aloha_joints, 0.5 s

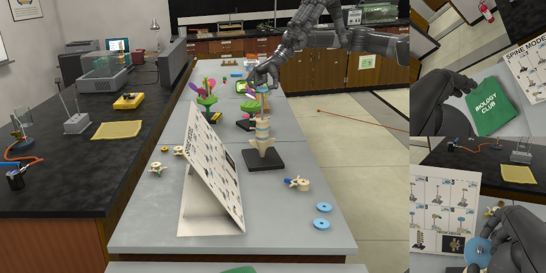R joints 71 90 -65 104 86 -50 51, 469 -443 289, 21 45 -87, 91 -42 0, 23, tips 17 21 107, 17 73 108, 7 45 63, -10 43 56, -22 41 51. L joints 108 6 -58 73 62 -111 57, 500 -5 522, 0 0 -100, -100 0 0, 96, tips 15 12 123, 21 -106 124, 4 -106 125, -13 -107 122, -28 -104 102. Torso joints 387. Base. Camera 857 669 638, -13 -90 -40, -98 18 -7
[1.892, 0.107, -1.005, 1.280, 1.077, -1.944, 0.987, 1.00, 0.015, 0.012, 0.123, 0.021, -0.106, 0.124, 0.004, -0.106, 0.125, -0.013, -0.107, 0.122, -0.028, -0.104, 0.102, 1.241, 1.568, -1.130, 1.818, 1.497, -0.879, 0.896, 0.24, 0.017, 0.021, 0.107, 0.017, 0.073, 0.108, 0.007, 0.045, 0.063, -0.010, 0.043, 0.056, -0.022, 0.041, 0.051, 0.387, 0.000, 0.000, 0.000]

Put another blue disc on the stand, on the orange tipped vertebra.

[1.892, 0.107, -1.005, 1.280, 1.077, -1.944, 0.987, 1.00, 0.015, 0.012, 0.123, 0.021, -0.106, 0.124, 0.004, -0.106, 0.125, -0.013, -0.107, 0.122, -0.028, -0.104, 0.102, 1.226, 1.570, -1.141, 1.821, 1.487, -0.853, 0.902, 0.08, 0.017, 0.028, 0.105, 0.018, 0.065, 0.105, 0.007, 0.045, 0.063, -0.011, 0.043, 0.056, -0.021, 0.041, 0.052, 0.387, 0.000, 0.000, 0.000]
